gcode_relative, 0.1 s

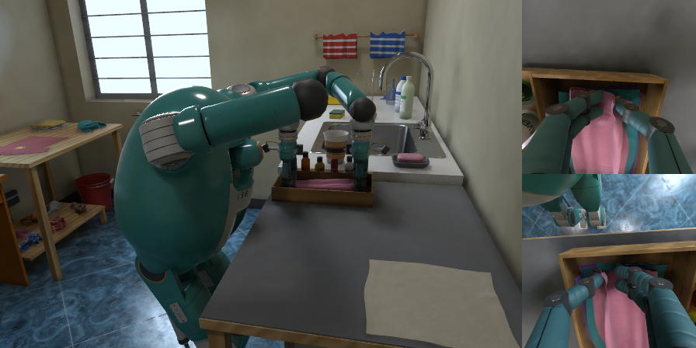R 222 177 38, -1 0 -100, -5 100 0, 15, tips 0 -17 146, 12 15 146, -12 16 147. L 440 202 43, 1 1 -100, 5 -100 -1, 15, tips 0 17 146, 12 -15 147, -12 -15 147. Base. Camera 516 -1000 524, -29 89 -35, 95 30 -4

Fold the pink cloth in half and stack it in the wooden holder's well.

T1 G91 G1 X0.0 Y0.0 Z0.0 A0.0 B0.0 C0.0 S20.2
T2 G91 G1 X0.1 Y0.0 Z0.5 A0.0 B0.0 C0.0 S20.2
